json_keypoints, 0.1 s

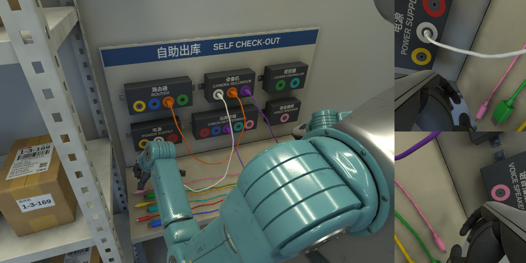R 499 -262 47, 0 -43 -90, 100 1 0, 11, tips 18 29 106, 18 65 108, 6 43 74. L 564 373 47, 4 45 -89, -100 9 0, 11, tips 18 -29 107, 18 -66 108, 6 -44 74. Base. Camera -62 400 625, 78 -30 -54, -38 -93 -2
{"right": {"points": [498.9, -210.8, 155.5, 483.5, -262.1, 47.1, 514.1, -261.9, 47.0], "thumb": [17.6, 28.6, 106.3], "index": [17.6, 65.1, 107.7], "middle": [6.5, 43.3, 73.8]}, "left": {"points": [559.0, 318.2, 154.2, 548.9, 374.1, 47.3, 579.6, 371.3, 47.4], "thumb": [17.8, -28.8, 106.6], "index": [17.6, -65.6, 107.7], "middle": [6.4, -43.6, 73.8]}, "base": [0.0, 0.0, 0.000]}

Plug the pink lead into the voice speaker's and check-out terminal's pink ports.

{"right": {"points": [499.8, -210.8, 139.1, 484.3, -262.1, 30.6, 515.3, -261.9, 30.5], "thumb": [17.6, 28.4, 106.4], "index": [17.9, 64.9, 107.8], "middle": [6.5, 43.6, 73.6]}, "left": {"points": [559.0, 317.7, 137.2, 548.7, 373.6, 30.4, 579.8, 370.8, 30.5], "thumb": [17.7, -28.1, 106.7], "index": [17.6, -65.5, 107.7], "middle": [6.4, -43.6, 74.0]}, "base": [0.1, 0.0, 0.000]}
